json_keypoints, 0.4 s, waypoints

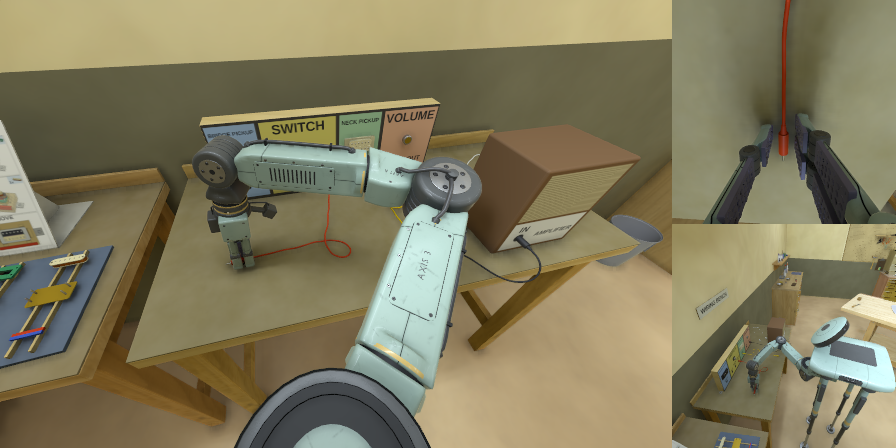R 600 206 21, -4 11 -99, -95 -31 0, 25. Base. Head -2 45. Camera 237 -3 478, 71 -2 -70, -3 -100 0
{"arm": {"points": [604.9, 192.8, 139.9, 621.4, 213.4, 20.7, 578.7, 199.3, 20.8]}, "base": [0.0, 0.0, 0.000], "head": [-0.033, 0.780]}

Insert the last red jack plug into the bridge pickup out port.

{"arm": {"points": [604.8, 192.7, 138.9, 609.6, 209.5, 19.7, 590.6, 203.2, 19.8]}, "base": [0.1, 0.0, 0.000], "head": [-0.032, 0.779]}
